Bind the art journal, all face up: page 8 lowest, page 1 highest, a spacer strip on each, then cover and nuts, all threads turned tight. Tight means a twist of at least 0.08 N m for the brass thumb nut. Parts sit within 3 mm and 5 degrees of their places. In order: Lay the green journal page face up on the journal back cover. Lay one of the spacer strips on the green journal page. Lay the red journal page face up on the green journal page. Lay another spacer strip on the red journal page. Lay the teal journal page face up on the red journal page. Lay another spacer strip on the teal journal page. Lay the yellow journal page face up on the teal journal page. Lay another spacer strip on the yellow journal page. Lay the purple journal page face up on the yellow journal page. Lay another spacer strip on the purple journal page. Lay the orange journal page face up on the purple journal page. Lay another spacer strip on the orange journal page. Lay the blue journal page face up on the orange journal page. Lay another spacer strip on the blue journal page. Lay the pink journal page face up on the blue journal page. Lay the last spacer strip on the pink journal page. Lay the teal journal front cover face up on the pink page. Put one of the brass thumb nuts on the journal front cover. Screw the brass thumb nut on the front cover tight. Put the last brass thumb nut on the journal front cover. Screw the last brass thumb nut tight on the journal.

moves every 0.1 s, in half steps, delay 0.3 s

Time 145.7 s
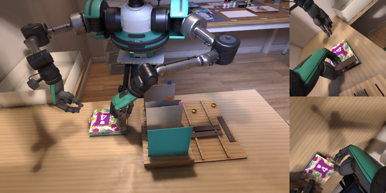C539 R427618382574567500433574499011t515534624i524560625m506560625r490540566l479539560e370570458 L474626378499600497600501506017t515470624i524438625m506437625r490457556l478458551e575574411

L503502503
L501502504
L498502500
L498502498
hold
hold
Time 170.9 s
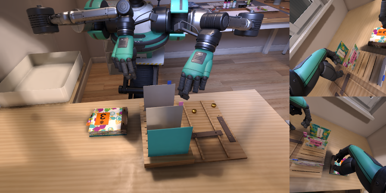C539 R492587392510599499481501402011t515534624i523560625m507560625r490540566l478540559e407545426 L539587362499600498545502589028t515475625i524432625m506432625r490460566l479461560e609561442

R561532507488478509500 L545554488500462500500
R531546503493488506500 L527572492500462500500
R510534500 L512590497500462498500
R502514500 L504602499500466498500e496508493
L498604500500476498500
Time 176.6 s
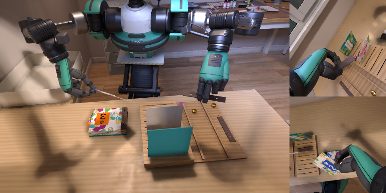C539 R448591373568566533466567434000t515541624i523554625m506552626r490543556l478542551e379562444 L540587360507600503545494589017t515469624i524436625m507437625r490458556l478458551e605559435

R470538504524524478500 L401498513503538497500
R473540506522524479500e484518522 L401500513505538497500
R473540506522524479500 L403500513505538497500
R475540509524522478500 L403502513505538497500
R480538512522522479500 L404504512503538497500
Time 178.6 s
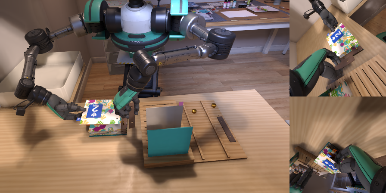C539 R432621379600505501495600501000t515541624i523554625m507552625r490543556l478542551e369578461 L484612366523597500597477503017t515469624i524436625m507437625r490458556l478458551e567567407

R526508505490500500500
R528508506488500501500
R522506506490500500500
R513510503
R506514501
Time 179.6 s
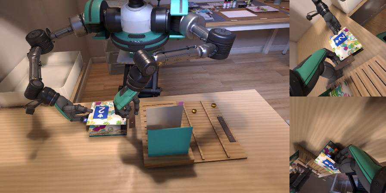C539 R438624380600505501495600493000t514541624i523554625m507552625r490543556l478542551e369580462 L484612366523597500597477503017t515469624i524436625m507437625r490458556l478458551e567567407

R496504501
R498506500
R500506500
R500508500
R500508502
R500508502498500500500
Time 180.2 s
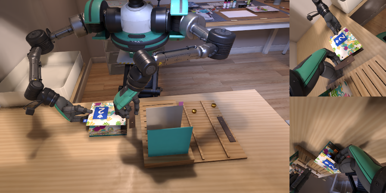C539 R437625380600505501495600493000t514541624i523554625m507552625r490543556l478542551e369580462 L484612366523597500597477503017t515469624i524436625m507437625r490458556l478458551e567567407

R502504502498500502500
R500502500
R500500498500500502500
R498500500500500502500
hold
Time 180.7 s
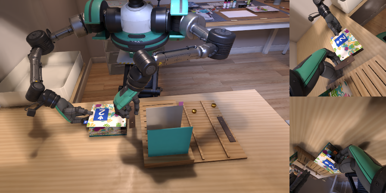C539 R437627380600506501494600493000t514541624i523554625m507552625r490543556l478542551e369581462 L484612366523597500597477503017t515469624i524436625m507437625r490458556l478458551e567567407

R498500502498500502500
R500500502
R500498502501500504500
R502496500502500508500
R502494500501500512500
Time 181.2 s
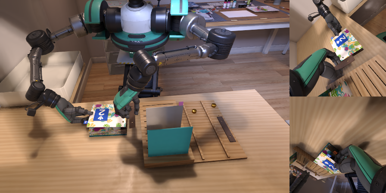C539 R437627380600508501492599492000t515541624i523554625m507552625r490543556l478542551e369580462 L484612366523597500597477503017t515469624i524436625m507437625r490458556l478458551e567567407

R502494500499500516500i499494498
R500494500499500523500 Lt500487496m499507498r499499500
R500494500498500527500e499478494
R500496500500500527500
R500496500500500527500
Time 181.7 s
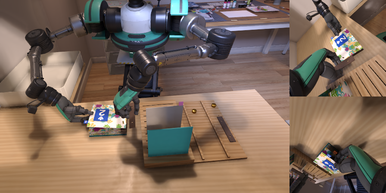C539 R437627380598518501482598493000t515541624i523554625m507552625r490543556l478542551e369578461 L484612366523597500597477503017t515469624i524436625m507437625r490458556l478458551e567567407

hold
R500498500499500506500
R498500500
hold
R500498500500500502500t500512496i499494498m498493497
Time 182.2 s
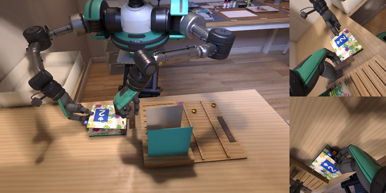C539 R437627380593536501464593492000t515541624i523554625m507553625r490543556l478542551e369575460 L484612366523597500597477503017t515469624i524436625m506436626r489457556l478458551e567567407

R500498502501500512500t500504499i500498499m499498499
R502496502499500523500t500499500i500501500m501500500
R504494501498500529500t500499500m501501500
R506494501500500529500t500498500i500502500m501502500 L498498502
R506496501501500524500t500498500i500502500m500502499 L492500512499502506500
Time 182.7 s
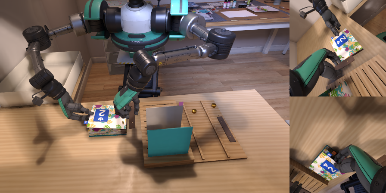C539 R437627380590543501457590492000t515540625i524555625m507554626r490543556l478542551e370574459 L484612366523597500597477503017t515469624i524436625m506436626r489457556l478458551e567567407

R502498502500500518500t500495500i500505500m500506499r500499501l500499501 L483504524499502513500
R496498501m499505499r500499502l500500503 L472508539498502519500
R486496501i500502500r500498506l500499504 L462510551497502525500
R473494500500500500500r500499504l501497504 L458510554496502528500
R465490501500500502500i500499500m499500500r500497504l501498505 L463512549497502525500
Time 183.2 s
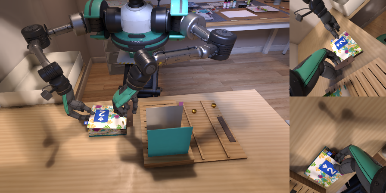C539 R438627380581559500441581492010t515535625i524560626m508559625r490542557l478541552e371571455 L480613370515599499599485502017t515469624i524436625m506436626r489457556l478458551e570569408

R460478506504502507500r500498503 L476516532499502516500
R461464510507506513500r500499503l500500502e494476510 L488520513
R470458513509506514500l500500502 L498516502
R482462512507506513500
R491478508504504509500r500501501
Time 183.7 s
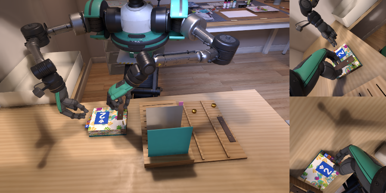C539 R429623381578562500438578495011t515534624i524560626m506560625r490539563l479539558e369569458 L472617379499600496600501501017t515469624i524436625m506436626r489457556l478458551e574575410

Rr500501501 L500500500
Rr500501501
hold
Rr500500501
hold
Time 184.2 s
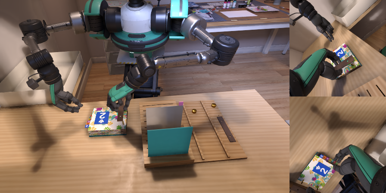C539 R426618383574567500433574500011t515534624i524560626m506560625r490540565l478539560e369566458 L472618379499600497600501501017t515469624i524436625m506436626r489457556l478458551e574575411

hold
R502498502
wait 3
R500500500 L506510501498500502500
L511522502t502488497i499507498m500508497
L510526500
L504520501
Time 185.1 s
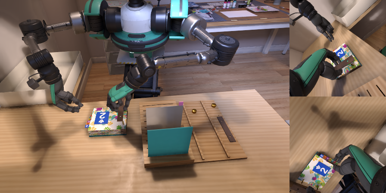C539 R427618383574567500433574499011t515534624i524560626m506560625r490540566l478539560e369566458 L472618379498600496600502501017t515469624i524436625m506436626r489457556l478458551e574575411

L500516500
L500512500
L500510500
L500508500
L500510500
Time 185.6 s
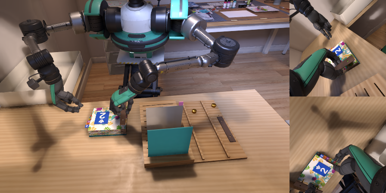C539 R427618383574567500433574499011t515534624i524560626m506560625r490540566l478539560e369566458 L474624379498600496600502501018t515469624i524437625m506437625r489457556l478458551e576578412

L498510500
L500508500
hold
L504500499t500486496m499506497
L504500501
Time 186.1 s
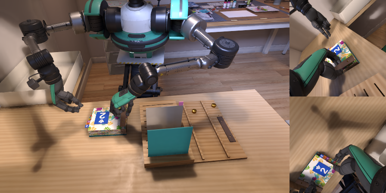C539 R427618383574567500433574499011t515534624i524560626m506560625r490540566l478539560e369566458 L473626379498600496600502501018t515470625i523437625m506437625r489457556l478458551e575579412

L501500504
L499502504
L498502502
L498502498
L500502498
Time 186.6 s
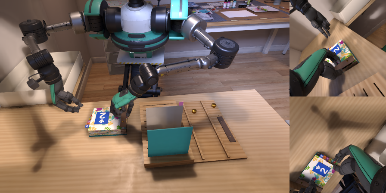C539 R427618383574567500433574499011t515534624i524560626m506560625r490540566l478539560e369566458 L474627380498600496600502501017t514469624i523437625m506437625r489457556l478458551e576579412

L500502500
hold
L500500500
hold
hold
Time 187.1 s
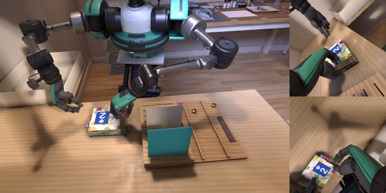C539 R427618383574567500433574499011t515534624i524560626m506560625r490540566l478539560e369566458 L474627379498600496600502501017t514469624i523437625m506437625r489457556l478458551e575579412

Lt501490497i500504498m500505498
Lt500497499i500502499m500502499
Lt500501500i500499500m500499500
Lt500501500m500499500
Lt500501500i500498500m500498500
Lt500502500i500497500m500497500
Lt500503500i500497500
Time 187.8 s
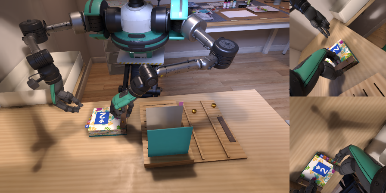C539 R427618383574567500433574499011t515534624i524560626m506560625r490540566l478539560e369566458 L474627379498600496600502501020t514471625i524436625m506436625r489457556l478458551e575579412

Lr500501502l500501501
R502498500500498500500 Li500500501r501503503l500502504
R509492496498494502500 Lt501501500r500502506l501503504
R520486490495488505500 L500498502t501500500i500500501r500500504l501501505
R535476482490480508500 L500486500r500500503e503488497
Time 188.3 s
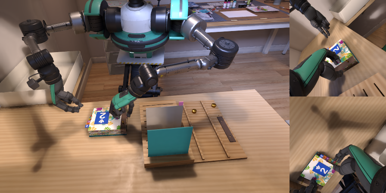C539 R427618383574567500433574499011t515534624i524560626m506560625r490540566l478539560e369566458 L474627379498600496600502501027t514474625i524433625m506433625r490458557l478458551e575579412

R548468475486474513500 L500470500r500500502l500500503e503482497
R556464474483468516500 L502444500i500500499r500500502e505474497
R559462471483468516500 L506422501r500500502l500500502e506468499
R560464473483468516500 L518406498r500500502e513464501
R560460473483466516500 L530398496r500500502l501500501e517460504
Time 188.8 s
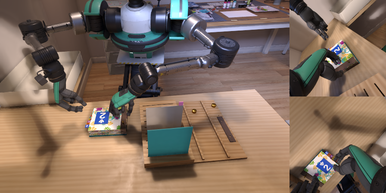C539 R434613379568573507429568483011t515534624i524560626m506560625r490540566l478539560e374564450 L473623379498600496600502501027t515474625i524432626m506433625r490459563l478460557e576576412

R558464473483466516500 L541398493500498500500e524462509
R559462471481466514500 L550402493502498500500e527464513
R560462473481468514500 L567414490r500501501e537470521
R560462475483468514500 L583432488
R560462473483468516500 L599456487
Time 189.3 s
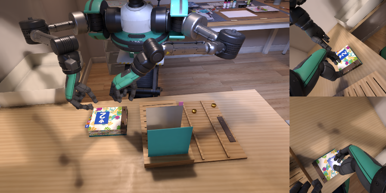C539 R449604372554583514430553453011t515534624i524560626m506560625r490540566l478539560e384558439 L480599378497600495600503502027t515474625i524433625m506433625r490459565l479461559e581567413

R560462473483466516500 L607478485502498500500
R560464473481466516500 L611494484
R560464475483468514500 L611498484e551500548
R562466476483468514500 L611500484502500498500e545496546
R563468480483466514500 L611498482e540496545
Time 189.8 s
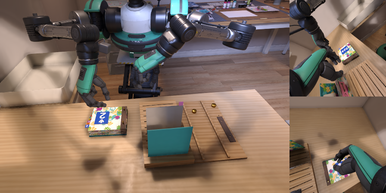C539 R463595364538592514442535426011t515534624i524560626m506560625r490540566l478539560e396553430 L504587376497600496600503503027t515474625i524433625m506433625r490460566l479461559e594565423

R569478487481466516500 L611500482
R576482492481468514500 L611498482
R583490496483468514500 L611500484502498500500
R586494502483466514500 L611500484
R590500507483466516500 L611500484
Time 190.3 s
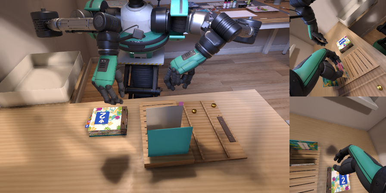C539 R479588359521597508463515408011t515534624i524560626m506560625r490540566l478539560e409548425 L532587371498600497600502503027t515474625i524433625m506433625r490460566l479461559e604565435

R591502507481468516500 L611500484
R592508509481468514500 L609508485502498498500e510494518
R588514510483470514500 L605520486
R561532507488478509500 L585548488
R533544503493488506500 L561578491
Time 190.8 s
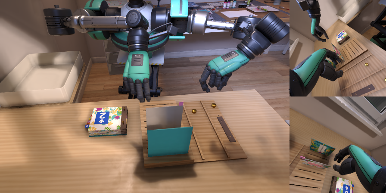C539 R501587359506600497491497400011t515534624i524560626m506560625r490540566l478539560e425545421 L561587368497600498600503504027t515474625i524433625m506433625r490460566l479461559e609565442

R510536500 L531600493
L511606496500498498500
L500604500
L500598502
L500584502
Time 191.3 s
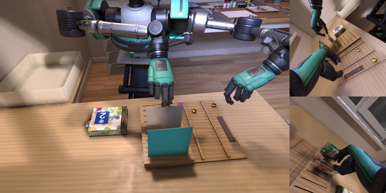C539 R512595360500599490505490401011t515534624i524560626m506560625r490540566l478539560e431548420 L577604365498600498600502505027t515474625i524433625m506433625r490460566l479461559e610568445

L500566500
L498536500
hold
hold
L500498502
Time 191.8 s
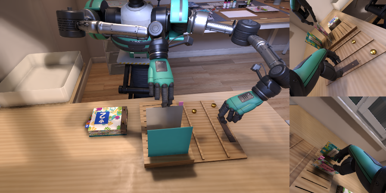C539 R512595360501599490505490401011t515534624i524560626m506560625r490540566l478539560e431548420 L578626365499600498600501506027t515474625i524433625m506433625r490460566l479461559e610572445

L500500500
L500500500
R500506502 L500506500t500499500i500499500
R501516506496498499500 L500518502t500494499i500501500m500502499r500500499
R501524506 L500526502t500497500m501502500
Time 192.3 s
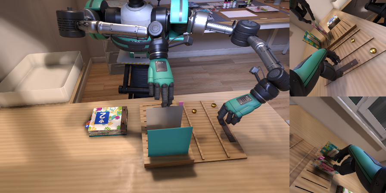C539 R512595360501599490505490401011t515534624i524560626m506560625r490540566l478539560e431548420 L577626365499600498600501506027t515474625i524433625m506433625r490460566l479461559e610572445

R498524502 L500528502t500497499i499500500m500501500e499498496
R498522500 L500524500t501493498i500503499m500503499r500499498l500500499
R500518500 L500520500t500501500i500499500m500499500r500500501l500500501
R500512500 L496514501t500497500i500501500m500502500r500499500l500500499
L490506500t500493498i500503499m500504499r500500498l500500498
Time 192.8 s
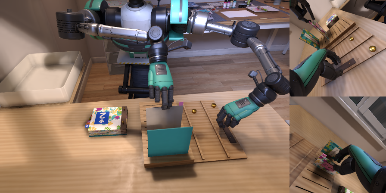C539 R512600360501599488506488401011t515534624i524560626m506560625r490540566l478539560e430550420 L578632365499600498600501506020t515469623i523433625m506435625r490460565l479461559e610572445

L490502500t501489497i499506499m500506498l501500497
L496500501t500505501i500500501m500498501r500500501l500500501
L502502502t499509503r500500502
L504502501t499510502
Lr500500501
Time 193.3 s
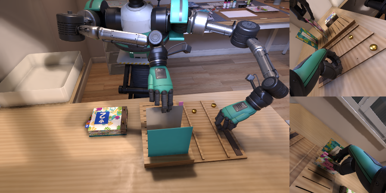C539 R512601360501599488506488401011t515534624i524560626m506560625r490540566l478539560e430550419 L576634365499600498600501506010t516463622i523438624m506438624r490460563l479461557e610573445

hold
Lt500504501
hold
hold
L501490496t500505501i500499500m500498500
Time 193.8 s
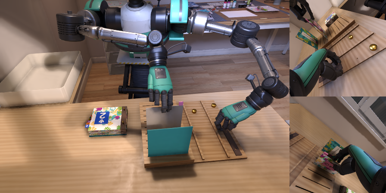C539 R512601360501599488505488401011t515534624i524560626m506560625r490540566l478539560e430550420 L577634365499600498600501506021t515471624i523435625m506435625r490460566l478461559e610573445

L499478488
L499478465t500502500
L501490447502498500500t500499500
L501502436t500498499
L500510443
L501516465
L501520487
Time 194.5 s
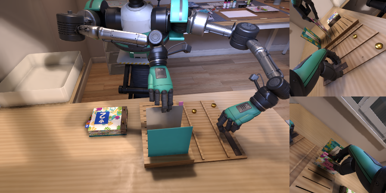C539 R512601360501599488505488401011t515534624i524560626m506560625r490540566l478539560e430550420 L577631357499600499600501506026t515475625i523434625m506433625r490460566l478461559e604575436

hold
L500504500
L500504500
Li500499500
Rt500503500i500497500m500498500 Lt500498500i500503500m500503500
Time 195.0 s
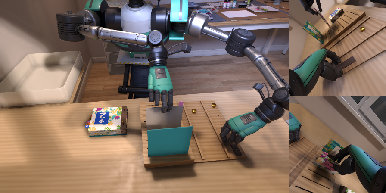C539 R512601360501599488506488401011t515534624i524560626m506560625r490540566l478539560e430550420 L577634351499600499600501507025t515473624i523434625m506433625r490460566l478461559e600577431

R502500498t500505500i500494500m500496500 Lt500496500i500505500m500505500
R501500494t500505500m500496500
R501500494t500505500i500494500m500495500 Lt500496500i500506500m500505500
Rt500505500i500495500m500495500 Lt500496500i500505500m500505500
R500498498t500501499i500498499m500495500 Lt500496500i500505500m500505500
R500494500t501505498i499496498m500499499 Lt500495500i500506500m500505500
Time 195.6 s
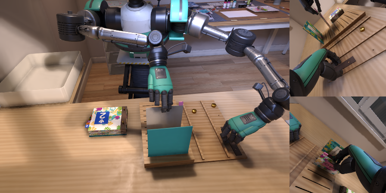C539 R512601360501599488505488401002t515539625i524555626m506556625r490540566l478539560e430550419 L577634351499600499600501507019t515472624i523438625m506438625r490460566l478461559e600577431

R500482500t501512496i498494498m500497498r500501498l501500498 Lt500499500m500500499
R498466500t502519493i498492497m500495496r500500497l501500497 Lt500494498i499503498m500502498
R486452501t502519493i497490496m499493496 Lt500491497i499503498m500503498r500500498l501500498
R467444501i497489496r500500497l501500497 Lt501488497i499505498m500505499r500500497
R438444499i498490496r500500497 Lt501490498m500505499l501500497
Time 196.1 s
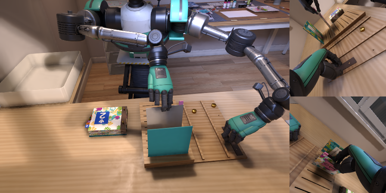C539 R512599360501599488505488401000t515540624i524553626m506554625r490540565l479539559e430549420 L577634351499600499600501507013t515471625i524444626m506442625r490460566l478461559e600577431

R413452494i498490496r500500497l500500498 Lt501490498i500504499m500506499r500500497
R396464492r500500497l500500498 Lt501489497i499504499m499506498r500500497l500500498
R389476489502500498500 Lt501488496i499505498r500500497l500500498
R387484489507504494500r500501497l500501498 Lt501486496m499507497r500500497l500499498
R393486486514510491500
